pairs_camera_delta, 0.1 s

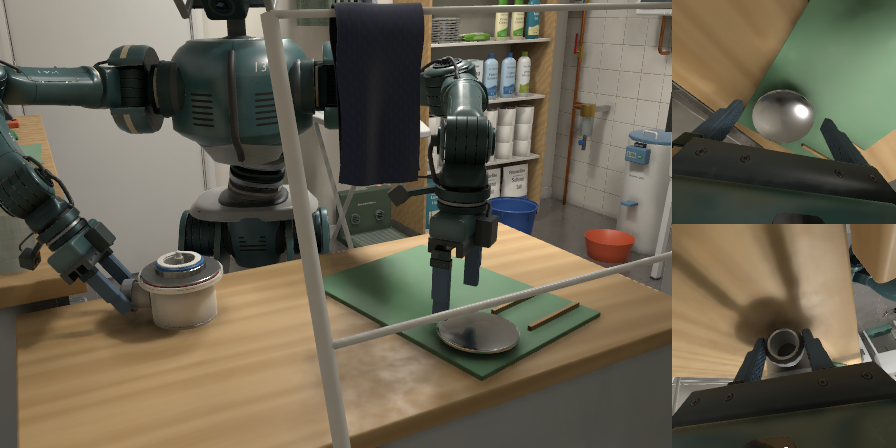R -314 110 948, 60 74 29, -6 -33 94, 50. L 164 93 851, 1 95 32, 50 -29 82, 110. Base. Camera 444, -2 -94 -33

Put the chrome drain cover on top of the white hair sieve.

R: position x=+0 y=+0 z=+0 rotation rx=+0.0 ry=-0.1 rz=+0.1 grip=-10 | L: position x=+2 y=+13 z=+8 rotation rx=+0.0 ry=+0.0 rz=+0.0 | base forward=+0 left=+0 turn_left=+0.0
